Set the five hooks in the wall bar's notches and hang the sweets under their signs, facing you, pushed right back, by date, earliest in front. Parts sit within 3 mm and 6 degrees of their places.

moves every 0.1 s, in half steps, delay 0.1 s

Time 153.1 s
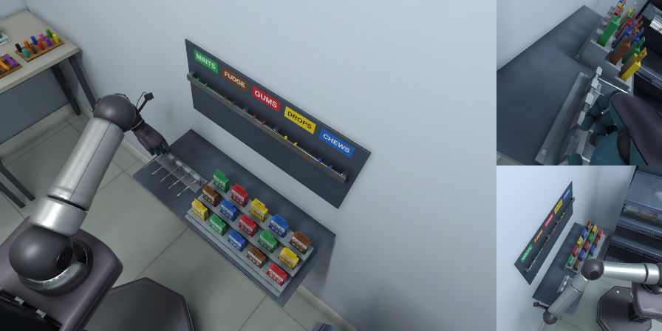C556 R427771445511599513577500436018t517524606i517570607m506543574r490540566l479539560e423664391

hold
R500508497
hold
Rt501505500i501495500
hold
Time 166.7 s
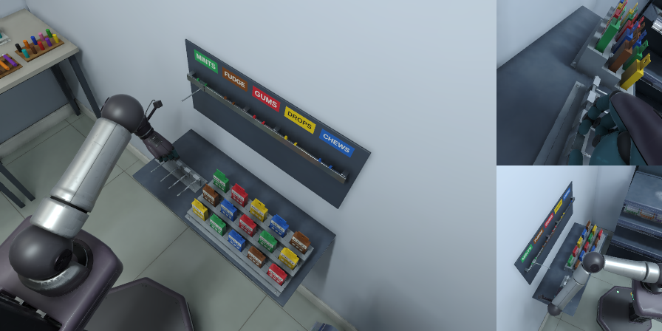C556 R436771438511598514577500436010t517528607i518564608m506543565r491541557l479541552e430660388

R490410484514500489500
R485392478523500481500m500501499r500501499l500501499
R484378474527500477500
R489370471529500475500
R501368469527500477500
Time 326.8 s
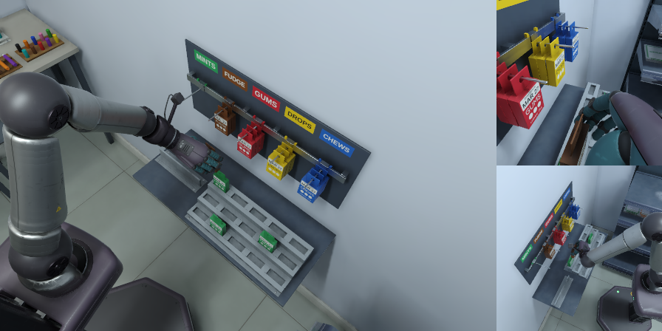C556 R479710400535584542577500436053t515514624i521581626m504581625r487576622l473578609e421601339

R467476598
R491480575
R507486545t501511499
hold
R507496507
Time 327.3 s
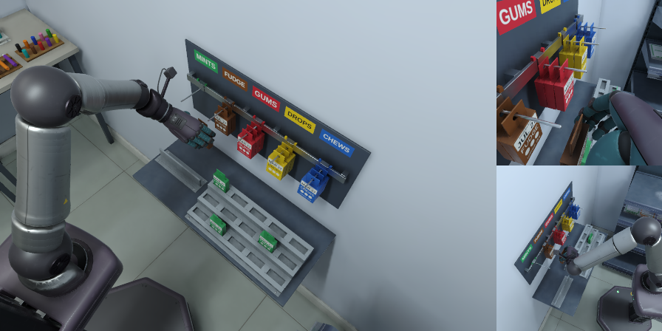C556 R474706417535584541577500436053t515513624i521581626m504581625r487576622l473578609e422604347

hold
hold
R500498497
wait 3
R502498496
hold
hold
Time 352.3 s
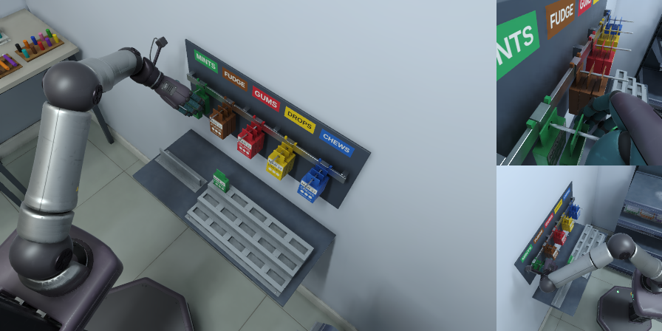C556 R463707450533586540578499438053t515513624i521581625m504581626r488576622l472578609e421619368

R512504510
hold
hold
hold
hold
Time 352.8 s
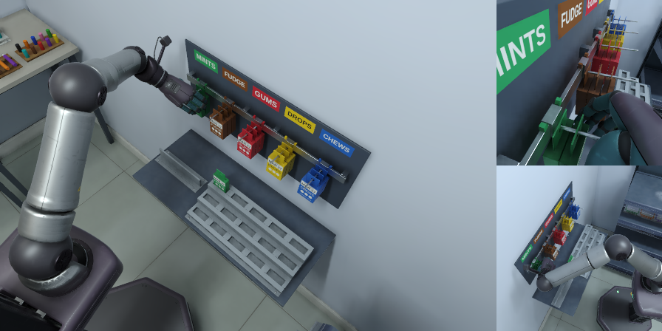C556 R465708452533586539578499438053t516513624i521581625m504581626r488576622l472578609e422622370

Rt500506500i499497500m500497499
Rt500501500i500499500m500499500
Rt500498500i500502500m500502500r500502500l500502500
Rt500496500i500504500m500504500r500505500l500505500
Rt500493500i500507500m500507500r500512500l500511500
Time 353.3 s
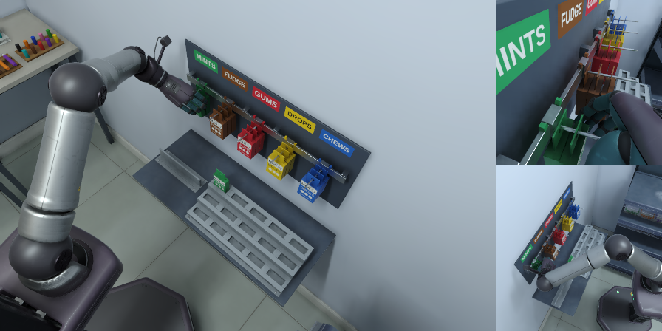C556 R465708452533586540578499438056t515511624i521583625m504582626r488577622l472579609e422622370

Rr500511500l500510500
Rt500497500i500502500m500503500
Rl500502500
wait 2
R499492493
R492484486503502500500
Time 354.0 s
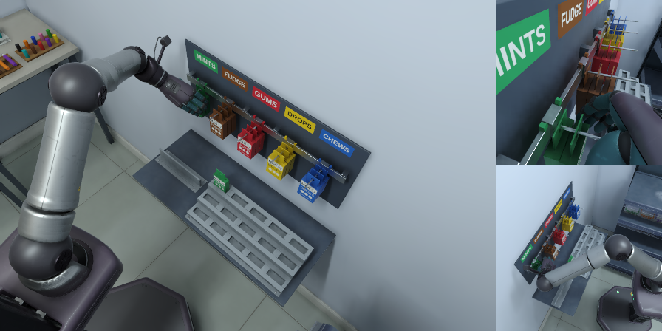C556 R465708452533586540578499438067t515506624i521588626m504588626r487588622l472590609e422622370

R481474474504504499500
R467470457506504497500
R452472438506502497500
R437484419504502499500
R436498404
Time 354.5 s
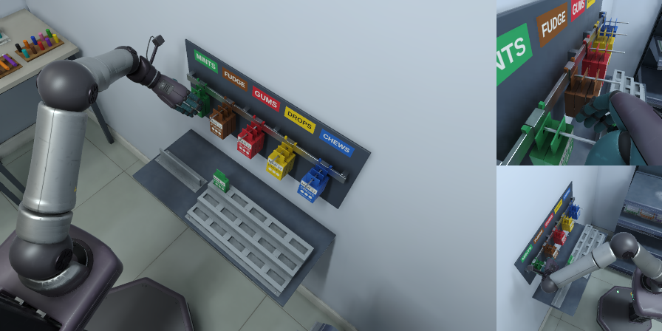C556 R460703446535584541577500436067t515506624i521588626m504588626r487588622l472590609e419616365

R454516394
R490532394
R535548400
R570556411
R588562419
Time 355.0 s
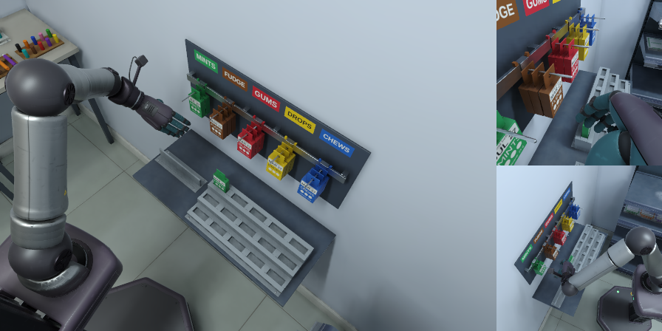C556 R454707426535583542577500436067t515506624i521588626m504588626r487588622l472590609e416607355

R595562423
R595564423
R594568424
R591576430
R579588441
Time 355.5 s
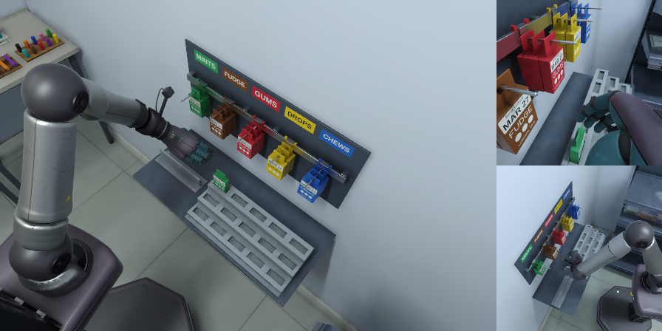C556 R473720411535584542577500436067t515506624i521588626m504588626r487588622l472590609e423608353

R565600458
R544598474
R526580486
R513554493
hold
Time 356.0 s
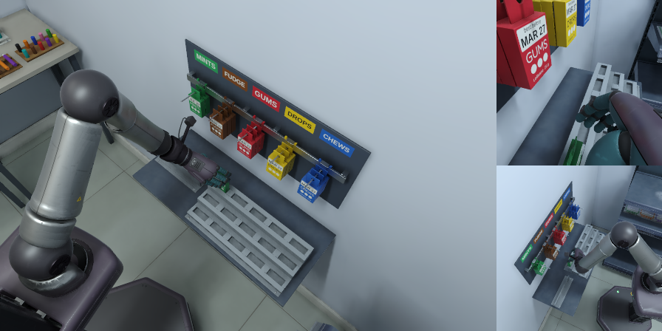C556 R486740403535584542577500436067t515506624i521588626m504588626r487588622l472590609e432618362

hold
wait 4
R499500499
hold
hold
R500510500
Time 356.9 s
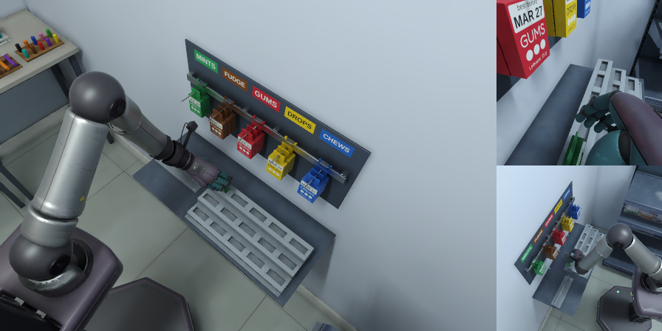C556 R486743402535584542577500436067t515506624i521588626m504588626r487588622l472590609e433621364

R501522501
R503540503
R504550504t500505500i500496500m500495500r500495500l500496500
R501552501
R500542500i500496500m500495500l500496500
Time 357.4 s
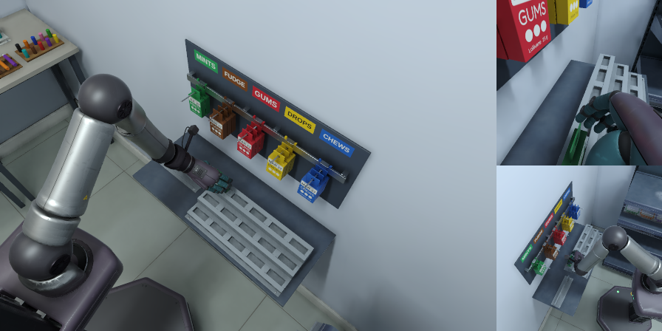C556 R487750403535584542577500436063t515508624i521586626m504586626r487586622l472587609e435626367

R499526499t500504500i500495500m500495500r500495500l500496500
Rt500504500
Ri500499500m500499500r500495500l500495500
Rt500508499i500497499m500499499
Rt500514499i500494500m500497499
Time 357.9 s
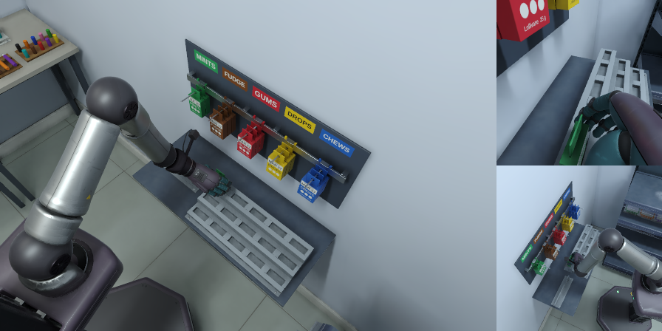C556 R487754403535584542577500436055t516511624i521582626m504582626r488579622l472581609e436630371

hold
Rt500514498i500491499m500494499r500497500l500498500
Rm500493499l500497500
R501492499i499490499
R501478499i499491499
R500454497
R497430494t500513499i500493500
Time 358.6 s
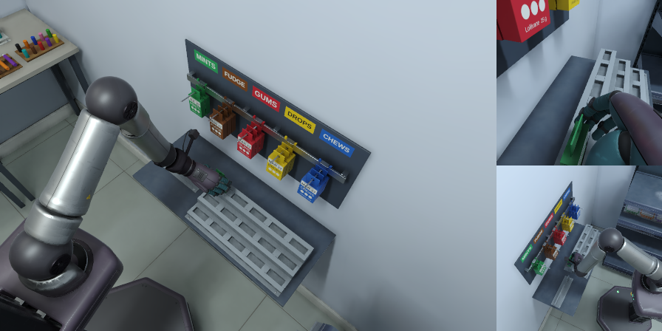C556 R487753403535584542577500436052t515513624i521581625m504581625r488576622l472577609e436629370

R495404491t500512499m500495500
R490384490
R479374498t500511499
R461376515i500494499m500495499
R440392538t501510499
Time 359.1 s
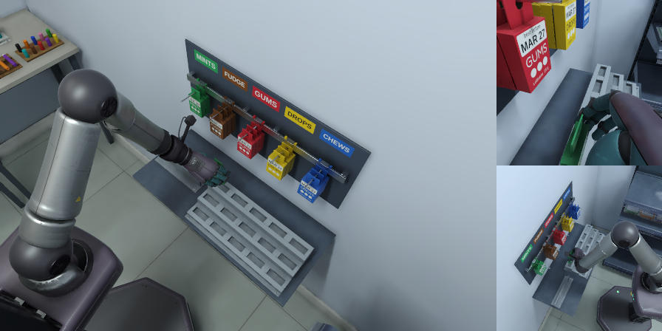C556 R485734402535584542576500436053t515513624i521581626m504581626r488576622l472577609e430615359

R419414558t501509499m500496499
R406434573i500495500
R399446580
R398452581
R398454581t500511499i500494499
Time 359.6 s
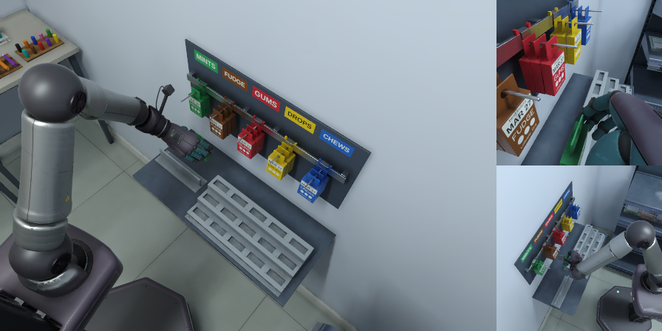C556 R469716414535584542577500436053t516513624i521581625m504581626r488576622l472577609e421607353

R406454581t500512499i500493499m500495499
R423456582
R453464572
R486474558
R506484538
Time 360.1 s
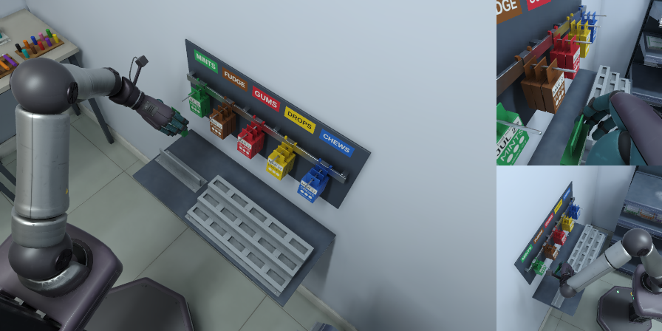C556 R451707431535584542577500436053t515513624i521581625m504581625r488575622l472577609e416610358

R509490519t500510499i500495500m500496499
hold
hold
R501498499
Rt501512499i500493499
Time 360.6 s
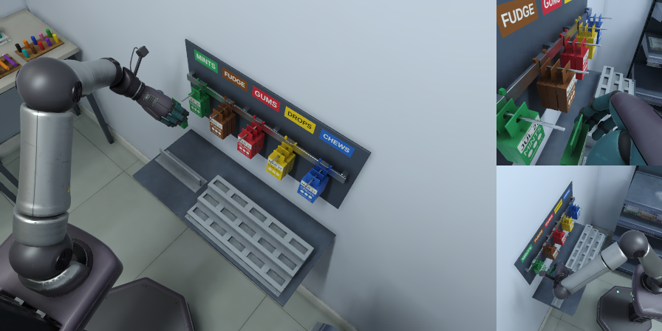C556 R452705437535584542577500436053t515513624i521581625m504581625r488575622l472577609e416611361

R503500500
R508500506
R517502515
R528502526500498500500
R536502535
R539502538
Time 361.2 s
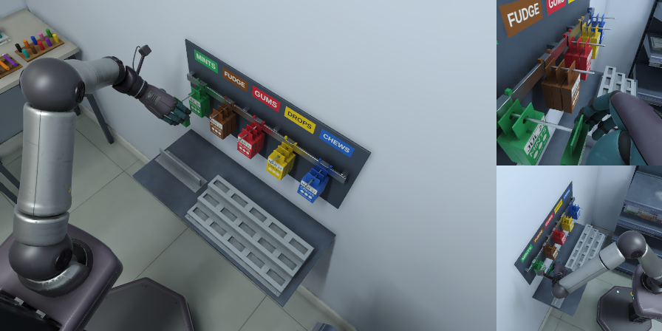C556 R454706439535584542577500436053t515513624i521581625m504581625r488575622l472577609e417613362

R539504538
R532504533t501511499i499494500
R523506525500500500500
R514504512
hold
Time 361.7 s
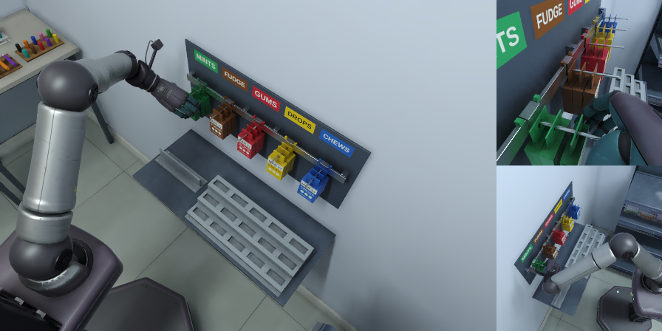C556 R461707447535584542577500436053t516513624i521581625m504581625r488575622l472577609e420618367

hold
hold
Rt500510499
Rt500504500i500498500m500498500
R501498499t500499500i500501500m500501500r500501500l500501500
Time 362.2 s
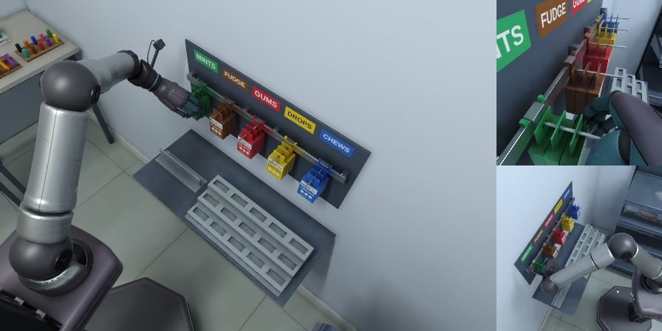C556 R461707448535584542577500436053t516513624i520581625m504581625r488575622l472577609e420618368

Rt500497500i500503500m500503500r500503500l500503500
Rt500496500i500505500m500505500r500505500l500505500
Rt500493500i500507500m500507500r500512500l500512500
Rt500495500i500504500m500504500
Rt500497500
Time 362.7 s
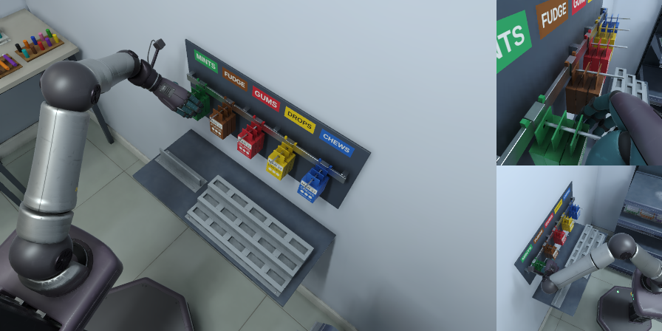C556 R462707448535584542577500436063t515508624i520586626m504586625r488581622l472583610e420619368

hold
hold
R500498497t500501500
R495490491
R488480481
R474470467
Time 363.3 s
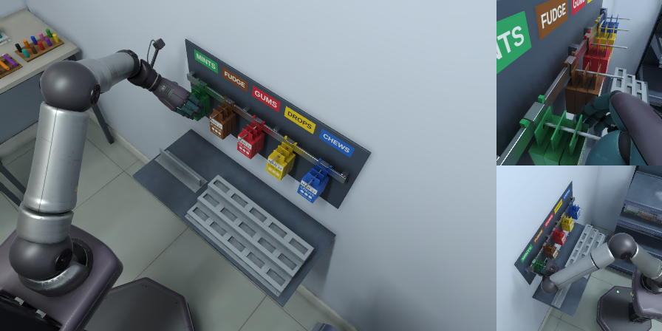C556 R461706448535584542577500436067t515506624i520588625m504588625r487588622l472590609e420618367

R463462452
R446464432500502500500
R431468414
R419474401
R415474396500500500500
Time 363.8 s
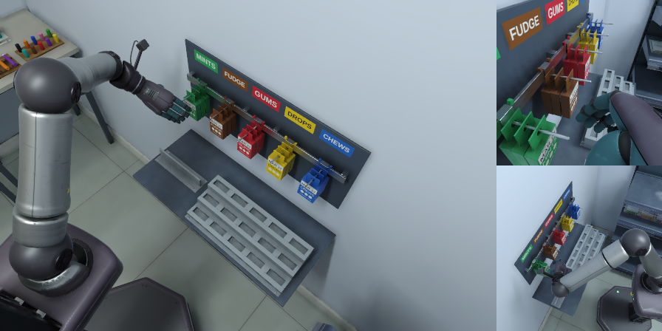C556 R451700436535584542577500436067t515506624i520588625m504588625r487588622l472590609e416610359

R416476395
R417478399
R433482415
R451486437
R473492463
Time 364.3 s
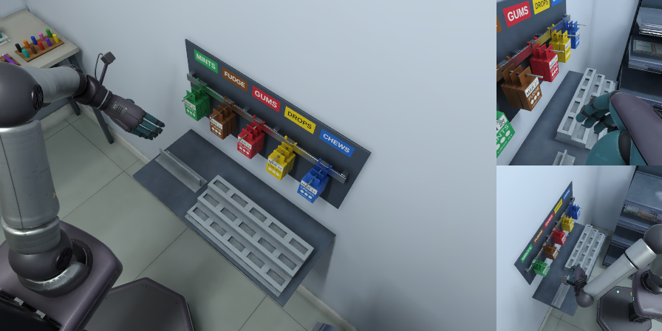C556 R434695416535584542577500436067t515506624i520588625m504588625r487588622l472590609e409600344

hold
R497498491
hold
hold
hold
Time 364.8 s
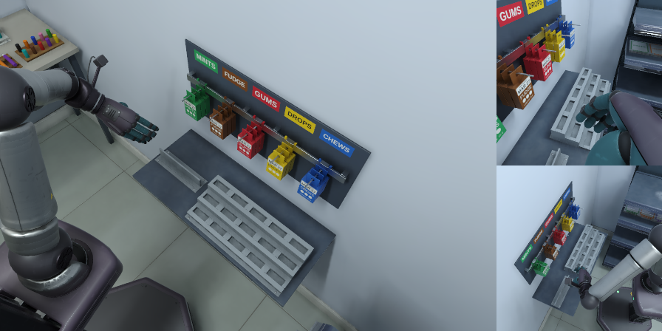C556 R432695413535584542577500436067t515506624i520588625m504588625r487588622l472590609e408599340

hold
hold
R502498496
hold
hold
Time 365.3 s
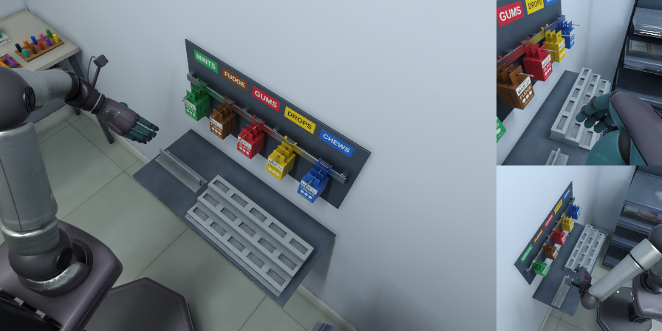C556 R432695413535584542577500436067t515506624i520588625m504588625r487588622l472590609e408599340

done
